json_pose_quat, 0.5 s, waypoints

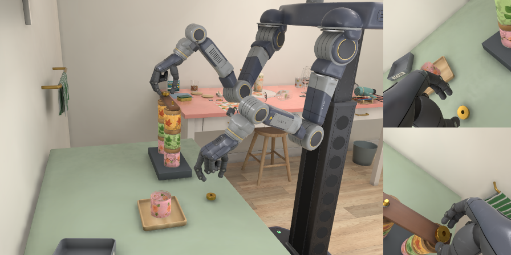R 579 -66 1078, 0 1 -100, 100 -5 0, 33, tips 15 23 124, 24 71 125, 6 71 125, -9 40 63, -21 39 56. L 506 267 885, -2 -4 -100, -100 2 2, 40, tips 15 -19 124, 24 -74 126, 6 -74 125, -10 -41 66, -21 -39 59. Base. Camera 838 1118 1344, -28 -91 -32, -96 28 3
{"right": {"position": [0.579, -0.066, 1.078], "rotation": [0.003, -0.725, -0.689, -0.001], "gripper": 0.033, "thumb": [0.015, 0.023, 0.124], "index": [0.024, 0.071, 0.125], "middle": [0.006, 0.071, 0.125], "ring": [-0.009, 0.040, 0.063], "little": [-0.021, 0.039, 0.056]}, "left": {"position": [0.506, 0.267, 0.885], "rotation": [0.021, 0.700, -0.714, 0.004], "gripper": 0.040, "thumb": [0.015, -0.019, 0.124], "index": [0.024, -0.074, 0.126], "middle": [0.006, -0.074, 0.125], "ring": [-0.010, -0.041, 0.066], "little": [-0.021, -0.039, 0.059]}, "base": [0.000, 0.000, 0.000]}

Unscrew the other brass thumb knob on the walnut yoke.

{"right": {"position": [0.580, -0.065, 1.075], "rotation": [0.001, -0.980, -0.201, 0.002], "gripper": 0.024, "thumb": [0.015, 0.028, 0.124], "index": [0.024, 0.067, 0.125], "middle": [0.006, 0.067, 0.125], "ring": [-0.010, 0.040, 0.067], "little": [-0.022, 0.039, 0.059]}, "left": {"ring": [-0.010, -0.041, 0.065], "little": [-0.022, -0.040, 0.059]}}
